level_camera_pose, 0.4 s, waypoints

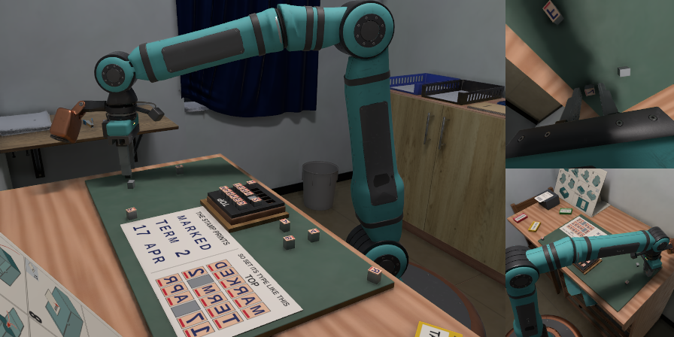R -298 367 964, 0 100 0, 4 0 -100, 31. Camera 404, 0 36 93, 100 0 0
R425592491500600500504500400031

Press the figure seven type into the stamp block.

R425593491
